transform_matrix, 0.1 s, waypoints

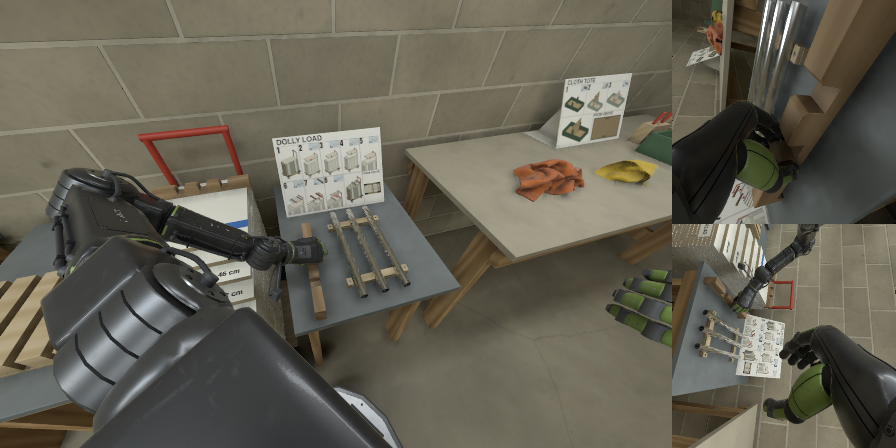R 383 -163 385, 64 45 -63, -45 88 17, 57, tips 15 11 124, 21 83 125, 3 82 126, -12 82 122, -28 84 110. L 366 382 37, 39 40 -83, -72 69 -1, 24, tips 15 -26 124, 20 -66 125, 4 -65 125, -13 -64 122, -28 -63 110. Base. Head 39 46. Camera 83 51 634, 54 44 -72, 63 -78 0
right matrix: -0.630 -0.445 0.636 0.383 -0.169 0.878 0.447 -0.163 -0.758 0.174 -0.629 0.385; gripper: 0.057; thumb: 0.015 0.011 0.124; index: 0.021 0.083 0.125; middle: 0.003 0.082 0.126; ring: -0.012 0.082 0.122; little: -0.028 0.084 0.110
left matrix: -0.573 -0.722 0.387 0.366 -0.603 0.692 0.397 0.382 -0.554 -0.006 -0.832 0.037; gripper: 0.024; thumb: 0.015 -0.026 0.124; index: 0.020 -0.066 0.125; middle: 0.004 -0.065 0.125; ring: -0.013 -0.064 0.122; little: -0.028 -0.063 0.110
base: 0.000 0.000 0.000
head: 0.680 0.799

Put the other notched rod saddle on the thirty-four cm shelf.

right matrix: -0.629 -0.445 0.638 0.383 -0.176 0.880 0.441 -0.163 -0.757 0.165 -0.632 0.385; gripper: 0.056; thumb: 0.016 0.010 0.124; ring: -0.012 0.083 0.122; little: -0.027 0.084 0.110
left matrix: -0.570 -0.729 0.378 0.366 -0.606 0.685 0.405 0.382 -0.554 0.002 -0.832 0.043; gripper: 0.010; thumb: 0.018 -0.058 0.111; index: 0.020 -0.047 0.119; middle: 0.005 -0.056 0.122; ring: -0.013 -0.059 0.120; little: -0.028 -0.061 0.110
base: 0.000 0.000 -0.001
head: 0.673 0.799
